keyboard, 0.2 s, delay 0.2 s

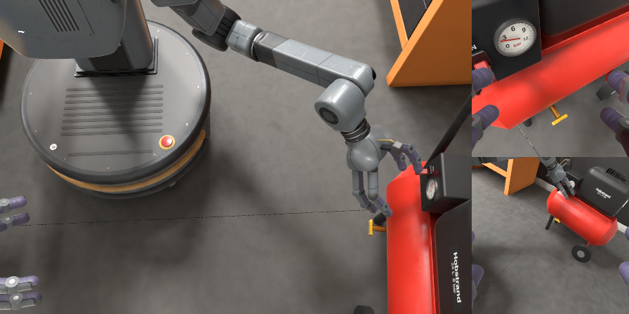R -357 694 121, 88 37 31, 44 -36 -83, 151, tips 22 -87 176, 22 87 176, -22 87 176, -22 -87 176. L 374 920 303, 60 64 -48, -63 1 -78, 116, tips 22 68 176, 22 -68 175, -22 -67 176, -22 67 176. Camera 1360, 0 92 38, 100 0 0

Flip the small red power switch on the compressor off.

L> a16 w2 k4 q3 j2 x25 thumb 0 -5 0 index 0 6 0 middle 0 9 0 ring 0 -9 0
